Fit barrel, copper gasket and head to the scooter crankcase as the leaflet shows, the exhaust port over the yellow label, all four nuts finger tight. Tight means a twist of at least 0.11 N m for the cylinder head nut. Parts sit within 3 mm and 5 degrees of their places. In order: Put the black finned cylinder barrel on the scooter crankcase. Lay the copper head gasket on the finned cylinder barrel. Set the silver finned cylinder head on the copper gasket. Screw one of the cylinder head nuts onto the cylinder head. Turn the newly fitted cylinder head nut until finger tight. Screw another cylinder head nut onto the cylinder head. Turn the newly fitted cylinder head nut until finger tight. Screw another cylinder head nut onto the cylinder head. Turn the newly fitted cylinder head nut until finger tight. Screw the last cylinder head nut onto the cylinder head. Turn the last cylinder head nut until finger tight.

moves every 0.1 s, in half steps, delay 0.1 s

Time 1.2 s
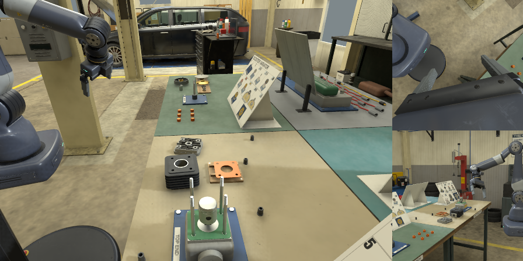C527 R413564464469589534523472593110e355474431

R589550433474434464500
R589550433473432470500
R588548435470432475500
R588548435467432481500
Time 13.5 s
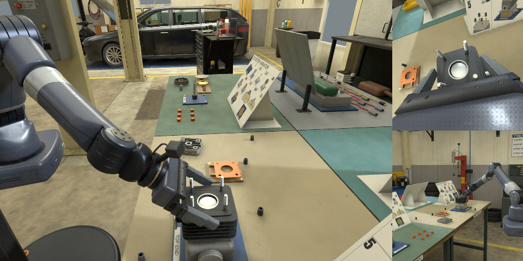C527 R507586345580560502503499400110e401510387

R497416510
R501402521
R506416548
R515444580501500498500
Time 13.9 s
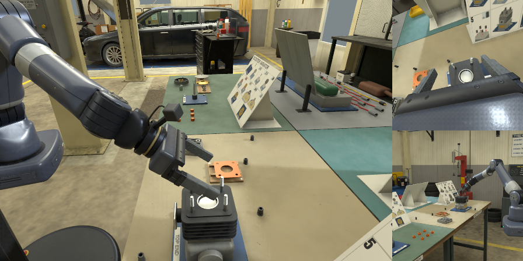C527 R509568353580559502503499400110e396501393

R518480600500500496500
R517510606
R515538600500500496500
R515558589500498496500
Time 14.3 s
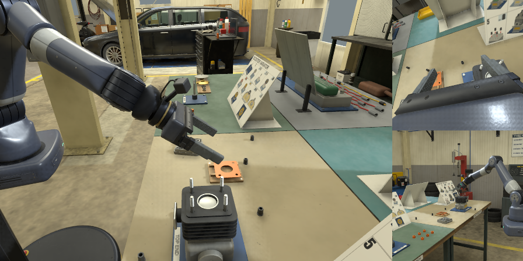C527 R513573375582557502503499400110e397497403

R515570584502498496500
R514572582502500496500
R514574582501500494500
R513572579
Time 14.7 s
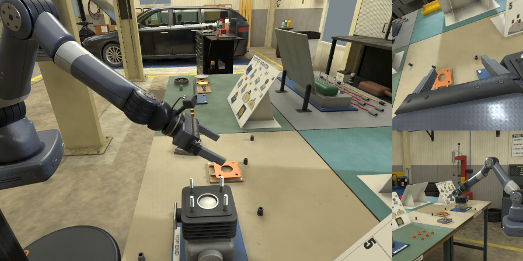C527 R516590393584555502503500400110e404501409

R514570577500500496500
R514566577501500494500
R511566571500500496500
R509556561500500496500
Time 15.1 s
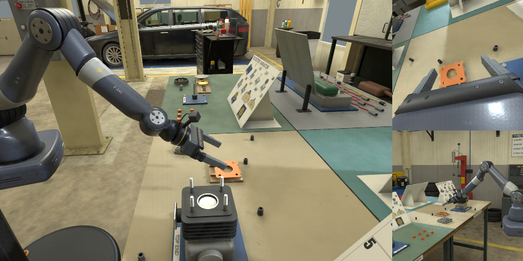C527 R519603407585553503503500400110e413510416

R508542549
R504526531499502497500
R501514516
hold
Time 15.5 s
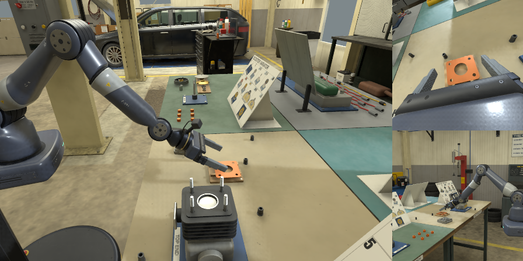C527 R520611415586552502503500400110e417515421

hold
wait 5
R500500500
hold
hold
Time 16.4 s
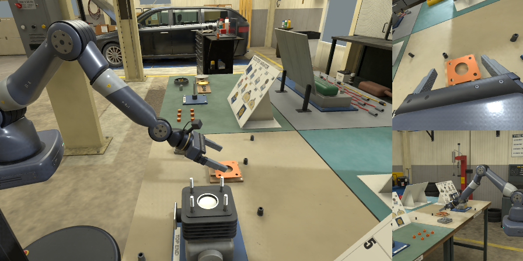C527 R521611415586552502503500400110e417515421

hold
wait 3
R503504499
R508512497
R515524497500498500500
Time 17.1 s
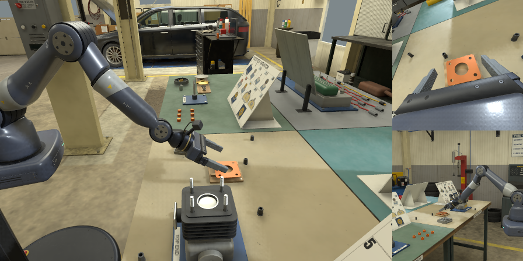C527 R522613415586552503503500400110e418516421

R518532496
R511530497499500502500
R503520499
R500508500
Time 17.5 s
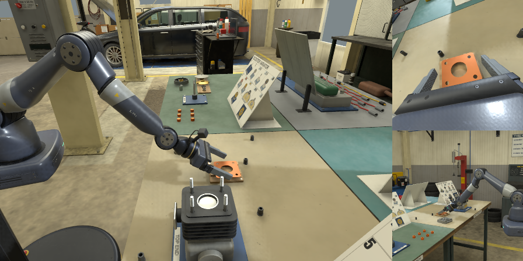C527 R525619415585553503503499400110e422522420

hold
hold
R498498499500500500477
hold
hold
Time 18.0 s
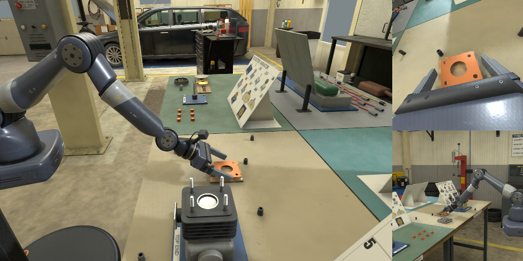C527 R525619415585553503503499400105e422523420

hold
hold
hold
R497498501501500498495
hold
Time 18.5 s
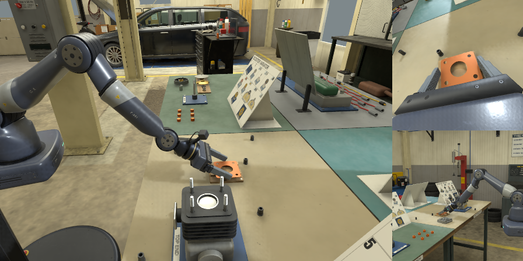C527 R525619415585552503503500400091e422523420

hold
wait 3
R498486499
R498470499
R496444495499502502500
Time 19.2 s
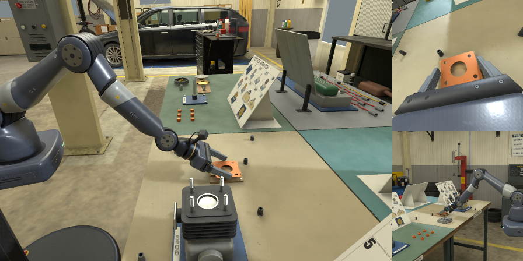C527 R525617415585552503503500400091e421521420

R494424486500506504500
R489416456501520512500
R483422428500536518500
R478430416499544520500
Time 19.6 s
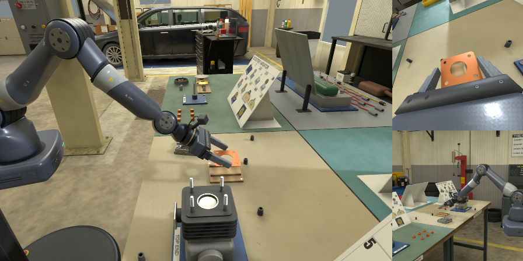C527 R522600406580559490489500401091e413509420

R479436415496546516500
R479434406496552512500
R475432401495560509500
R474428399493564505500
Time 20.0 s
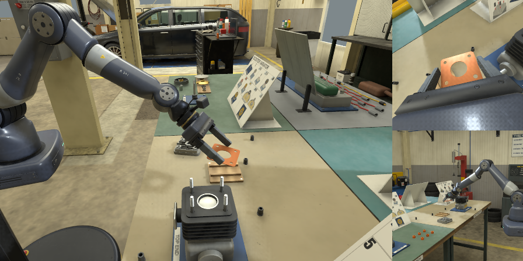C527 R517586386564566461452495413091e408503420

R474430403491564500500
R474438403491566495500
R472450407490566493500
R471470408488564492500
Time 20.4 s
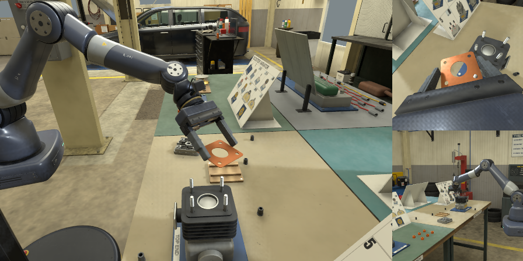C527 R512574367542562434420492441091e411506418

R471488408489564490500
R471502413489560487500
R475508426489552487500
R481514450489538490500
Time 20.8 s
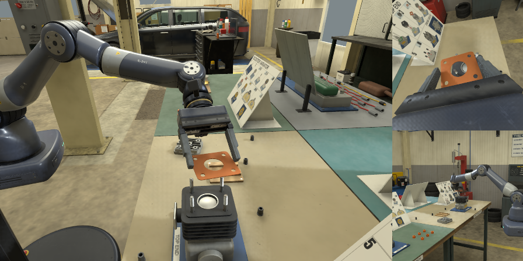C527 R506571349512554417401497483091e420521413

R489520474494520495500
R495516493497506496500
R496506498
hold
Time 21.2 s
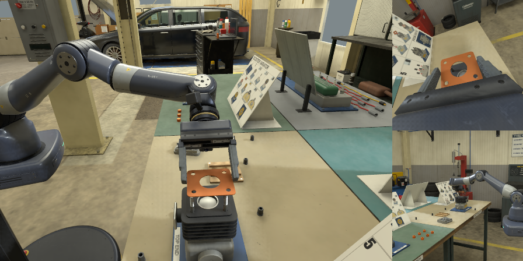C527 R504575343503551414400500497091e422526412

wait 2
R497498501
R495502502502500501500
R494506503
R494508503502500501500
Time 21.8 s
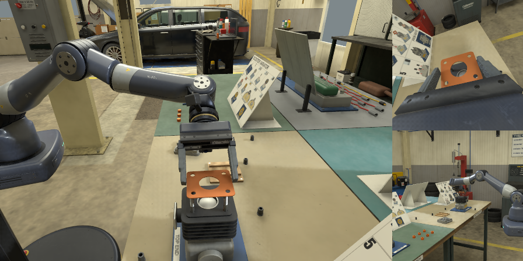C527 R504576344503551414400500497091e422526412

R495510502
R496510500
R497510501
R497508501
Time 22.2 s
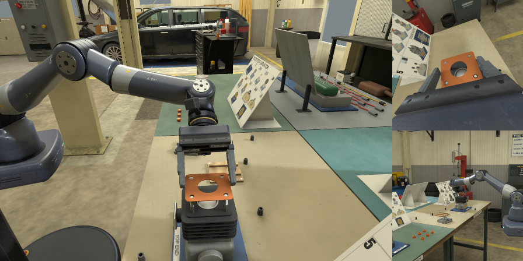C527 R504578344502552415400500497091e422526412

R497508501
R497508501
R497510501
R497510501
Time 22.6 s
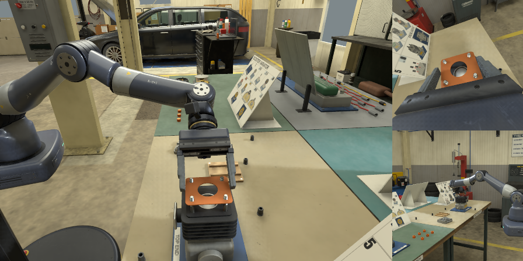C527 R503581344503552415400500497091e423527412

R497510501
R497508501
R497510501
R497510501
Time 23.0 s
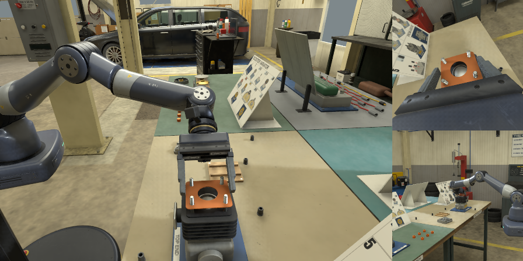C527 R503584344502552414400500497091e423528412

R497510501
R497508501
R498508499
R500508500
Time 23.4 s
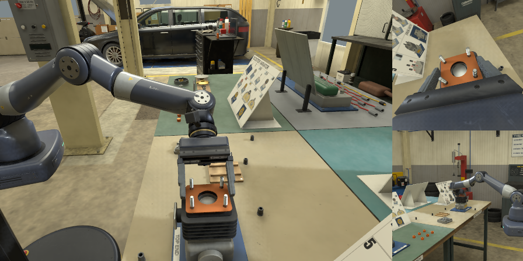C527 R503586344502552414400500497091e423529412

R497508501
R497508501
R497506501
R497498501
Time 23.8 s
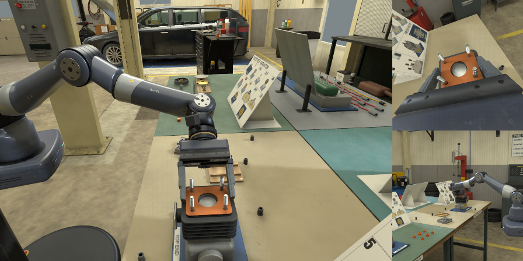C527 R504587344502551414400499497091e424530412

hold
hold
hold
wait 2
R497498501500500500515
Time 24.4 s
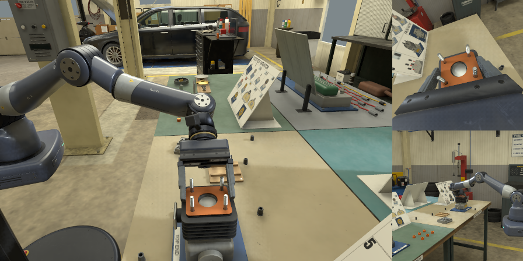C527 R503587344502552414400500497091e424530412

hold
hold
hold
R498492499
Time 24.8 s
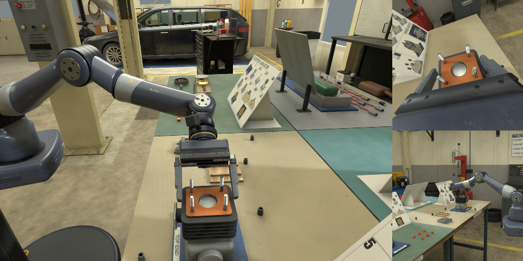C527 R503587344502552414400499497106e424530412

R498480499
R498462504
R496436512502498501500
R492428532505492503500
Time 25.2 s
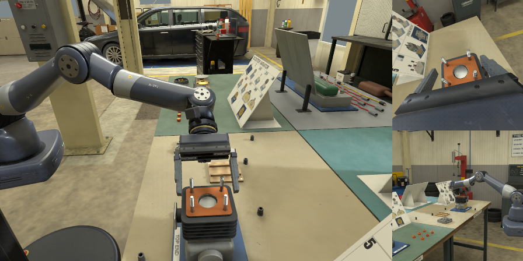C527 R503577346503553415400499495106e422526412

R486444571512480506500
R481468605518470509500
R479486618519466507500
R479502622519464507500
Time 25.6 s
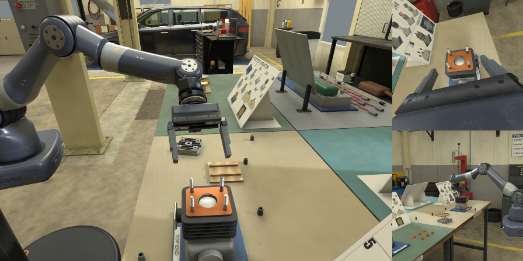C527 R500571368519563425404495472106e412507421

R480518620516462508500
R481530619515460506500
R479544613512462504500
R480552612510460503503
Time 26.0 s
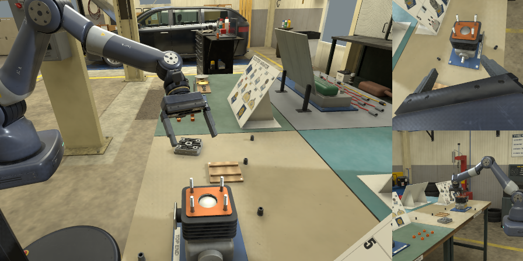C527 R497578391534570437415495448106e402496429

R483556611509460500500
R482556608507460499500
R482556608504460497500
R482554608503460495500
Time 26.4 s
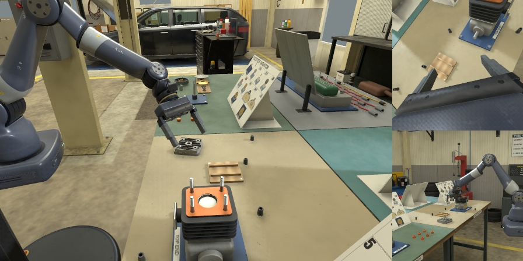C527 R494590415551572453434498425109e399494436

R481556610502460492500
R480556607500460491500
R480556609497460492500
R481552603497464489500
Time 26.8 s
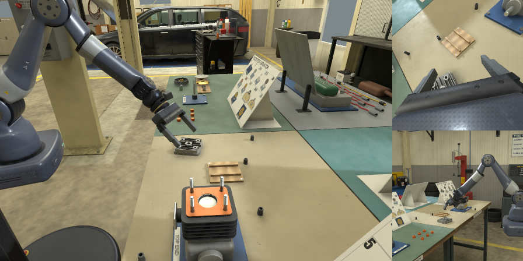C527 R490603439568568471460500408109e400496444

R483546593497468489500
R487536572496474491500
R491522547497484492500
R495512527498492495500
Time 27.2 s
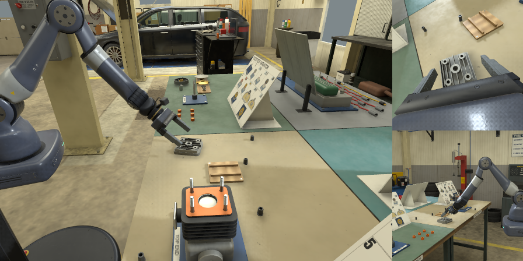C527 R487611457577561483478500402109e403501452

R497504510499496497500
hold
hold
hold
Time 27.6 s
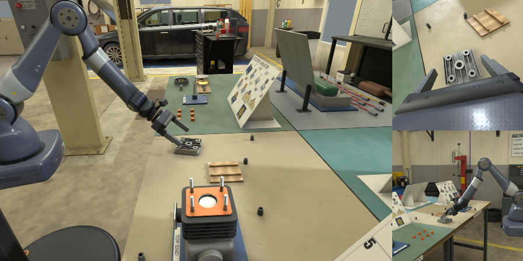C527 R487611457578561483480499402109e403502453

hold
hold
hold
R499498497
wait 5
R506508497
R513518496
R518532496
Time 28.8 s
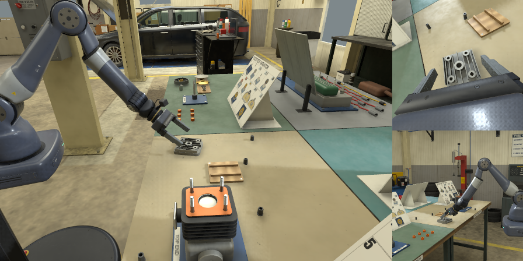C527 R489613457578561483480499402109e405504453

R520542497499500497500
R513538496
R504526497
R498512499
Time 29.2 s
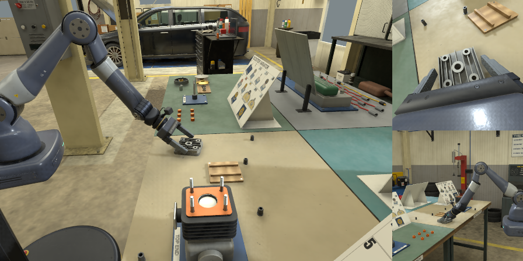C527 R492621456579560483479499402109e410511454

hold
hold
R499498497500500500476
hold
